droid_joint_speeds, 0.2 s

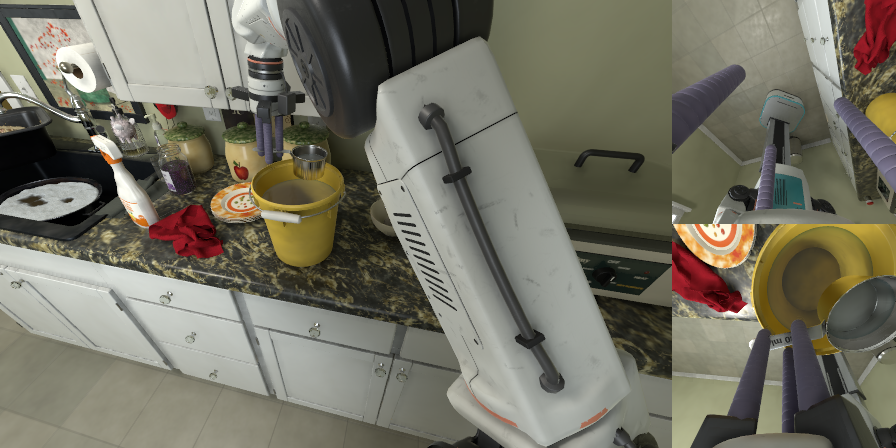R joints 147 -10 -17 66 53 -98 15, 699 -232 289, 4 9 -100, 5 -99 -9, 29. L joints 146 9 16 54 23 -116 81, 689 249 366, 0 0 -100, 57 -82 0, 116. Torso joints 712. Camera 129 -45 571, 65 -41 -64, -53 -85 0

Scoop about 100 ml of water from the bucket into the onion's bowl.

[0.00, -0.11, -0.13, 0.08, -0.11, -0.10, -0.20, 1.00, 0.02, 0.00, 0.00, 0.04, -0.02, 0.03, -0.01, 0.00, 0.005]
